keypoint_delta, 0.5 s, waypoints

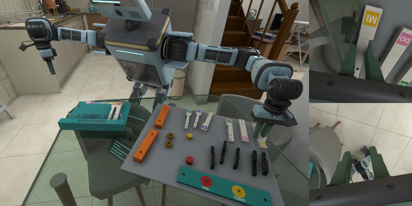R -547 343 816, 0 100 1, -61 0 79, 32. L 440 452 474, 0 100 1, -97 -1 23, 16. Base. Camera 479, 1 55 83, 100 -2 0

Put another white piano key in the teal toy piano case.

L485448503505500501493500499 B500500500
